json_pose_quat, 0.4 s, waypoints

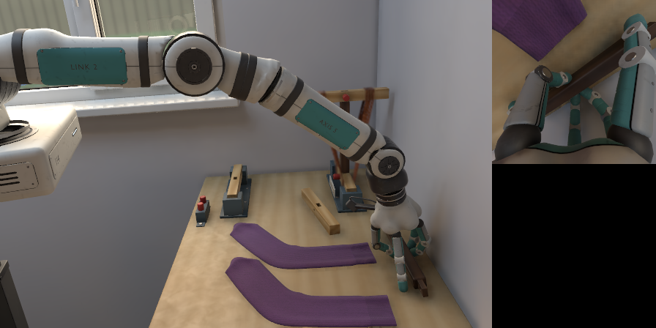R 829 -45 23, 28 6 -96, 93 -26 26, 21, tips 0 -20 144, 100 -32 140, 8 16 144, -8 16 143, -107 -35 134. Base. Camera 350 -759 563, 18 92 -35, 97 -22 -8
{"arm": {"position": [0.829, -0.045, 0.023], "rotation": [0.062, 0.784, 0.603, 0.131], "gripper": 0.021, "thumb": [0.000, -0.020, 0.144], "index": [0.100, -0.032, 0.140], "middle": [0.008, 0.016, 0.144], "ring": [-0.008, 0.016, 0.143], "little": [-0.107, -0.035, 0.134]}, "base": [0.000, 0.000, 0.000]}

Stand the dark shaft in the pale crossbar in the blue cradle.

{"arm": {"position": [0.829, -0.045, 0.045], "rotation": [0.060, 0.784, 0.603, 0.137], "gripper": 0.006, "thumb": [0.000, 0.007, 0.126], "index": [0.094, -0.030, 0.144], "middle": [0.002, -0.006, 0.131], "ring": [-0.002, -0.004, 0.132], "little": [-0.100, -0.032, 0.140]}}
